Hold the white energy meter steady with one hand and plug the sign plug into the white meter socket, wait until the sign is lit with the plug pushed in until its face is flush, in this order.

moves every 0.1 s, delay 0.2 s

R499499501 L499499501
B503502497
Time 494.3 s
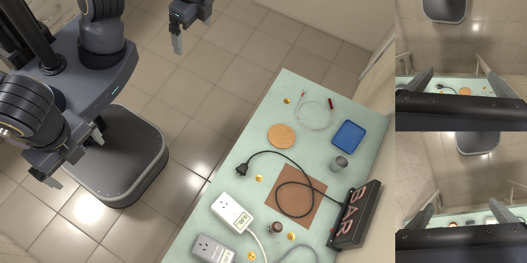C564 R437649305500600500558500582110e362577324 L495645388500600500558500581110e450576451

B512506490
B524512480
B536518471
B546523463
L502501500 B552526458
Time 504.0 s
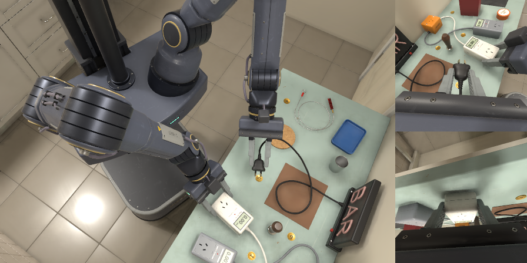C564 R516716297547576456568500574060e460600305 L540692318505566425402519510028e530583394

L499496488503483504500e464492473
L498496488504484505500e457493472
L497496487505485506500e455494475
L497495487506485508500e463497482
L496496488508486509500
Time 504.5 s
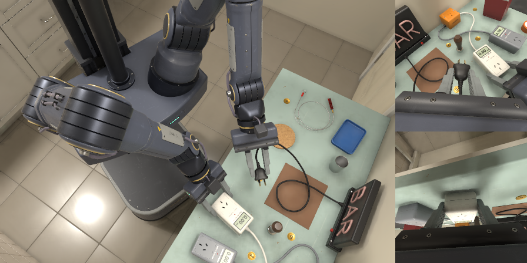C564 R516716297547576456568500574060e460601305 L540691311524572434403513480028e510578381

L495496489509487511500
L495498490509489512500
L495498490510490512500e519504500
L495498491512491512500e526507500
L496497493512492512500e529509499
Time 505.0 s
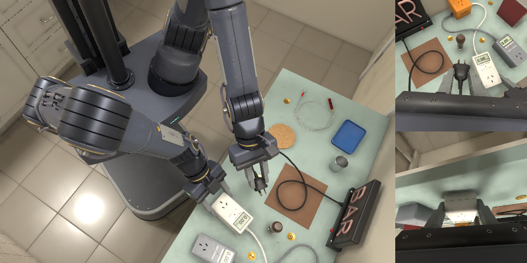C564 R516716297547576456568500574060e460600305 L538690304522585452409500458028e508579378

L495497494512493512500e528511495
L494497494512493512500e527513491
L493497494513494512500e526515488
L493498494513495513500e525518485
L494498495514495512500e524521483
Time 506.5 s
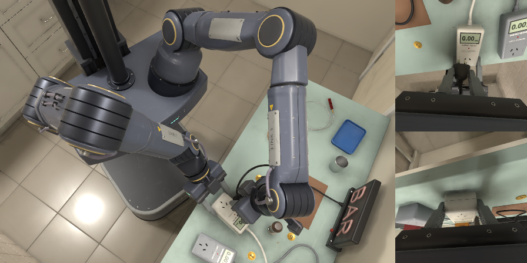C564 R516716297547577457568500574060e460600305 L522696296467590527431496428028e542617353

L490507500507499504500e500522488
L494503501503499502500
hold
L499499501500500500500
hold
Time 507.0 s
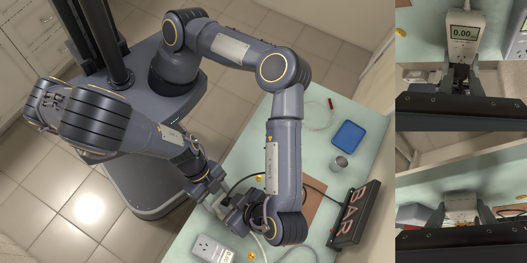C564 R516716297547576456568500574060e460600305 L517701296458582539432500426028e543627348

hold
L501501500
L502503500501501500500e501509497
L501503500e503512497
L499502501e504509499
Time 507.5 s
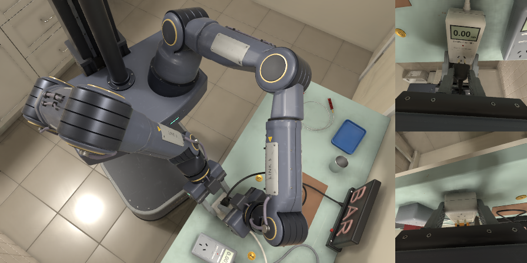C564 R516716297547576456568500574060e460600305 L517701296458582540432501427028e543629347

L499503501e504508500
L499504501e503508499
L499505501e503509499
L499505500e503509499
hold
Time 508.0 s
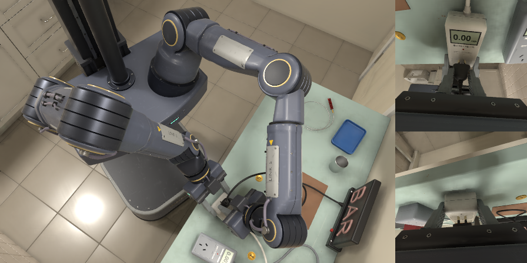C564 R516716297547576456568500574060e460600305 L517704296458581541431501427028e545633347

L500502500
hold
hold
L499506500
L499510500
L499511500
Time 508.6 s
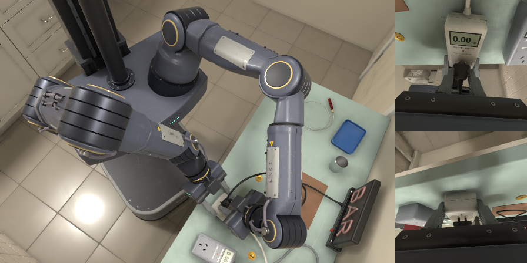C564 R516716297547576456568500574060e460600305 L517705296458581541431501427028e546634347

L499511500
L499513501
L499514501
hold
hold
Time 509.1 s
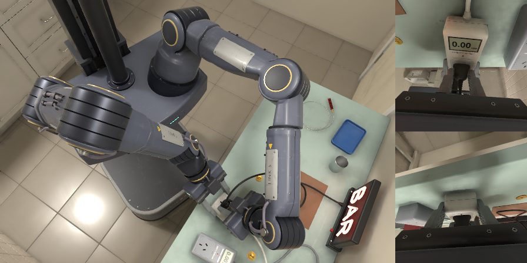C564 R516716297547576456568500574060e460601305 L517707296458581541431501427028e546636346

L499505500
R500500501500500500514 L499501500499500499528
L499500500
hold
hold
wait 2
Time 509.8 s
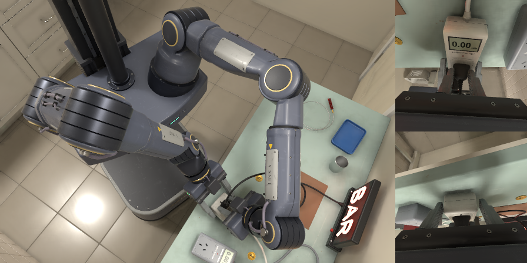C564 R517716297547577457568500574074e460601305 L517707296458581541431501427031e546636347

hold
R499499500
R498498501 L500498500
R496494504 L503493497
R493488507e494489509 L506485494
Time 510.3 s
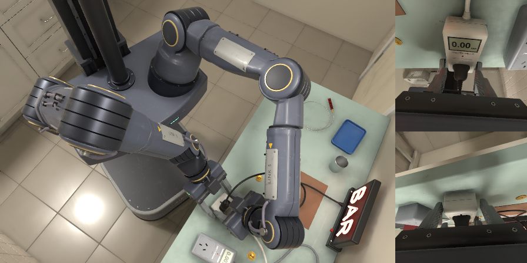C564 R516716297547577456568500574074e459600305 L517707296458581541431501427056e546635347

R489480510 L510477491497500497500
R486474513 L513470488494500494500
R486470513 L512469488492500491500
R487468512 L511471488490500489500
R491473509 L509478492492500491500
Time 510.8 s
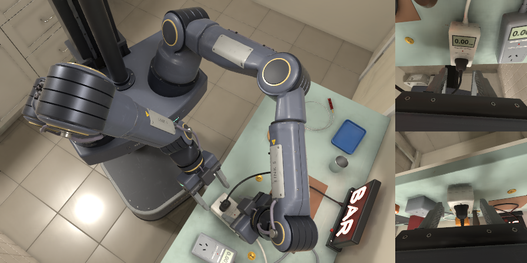C564 R511705302548576457568500574074e451591311 L523695290465587534432501427056e543629347

R494480506 L506484495494500494500
R497490502 L503492497497500497500
hold
hold
hold
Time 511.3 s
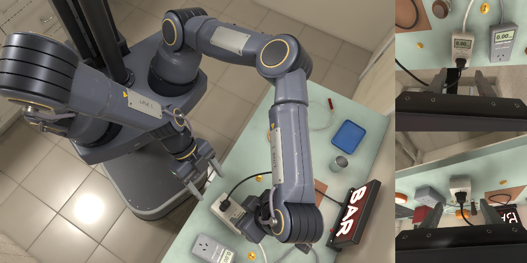C564 R508696305547577457568500574074e443584315 L526688287474593526432501427056e542622350

hold
hold
R500500501 L499500502
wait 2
R499499501
hold
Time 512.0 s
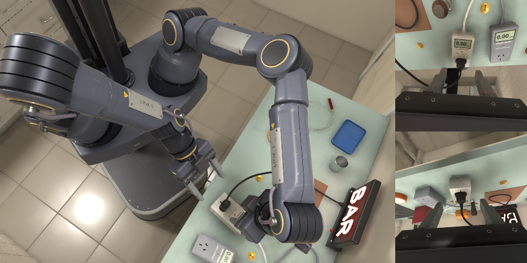C564 R508697305547577456568500574074e443585315 L526688288474593526432501427056e542622350

hold
hold
hold
hold
hold
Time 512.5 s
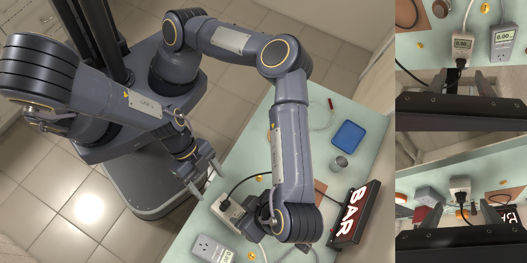C564 R508697305547577456568500574074e443584315 L526688288474593526432501427056e542622350

hold
hold
hold
hold
hold
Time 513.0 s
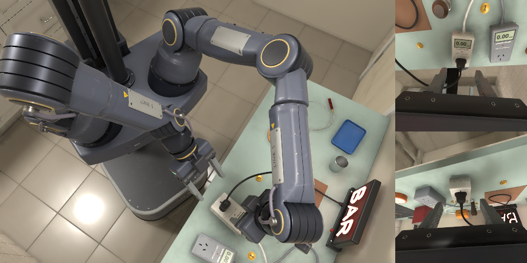C564 R508697305547577456568500574074e443584315 L526688288474593526432501427056e542622350

hold
hold
hold
hold
hold
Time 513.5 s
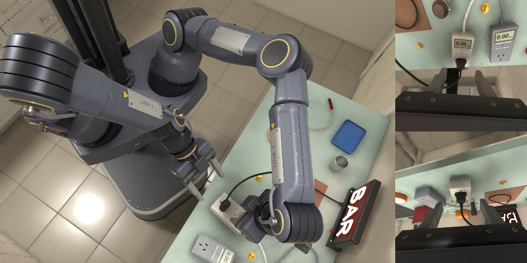C564 R508697305547577456568500574074e443584315 L526688288474593526432501427056e542622350

done
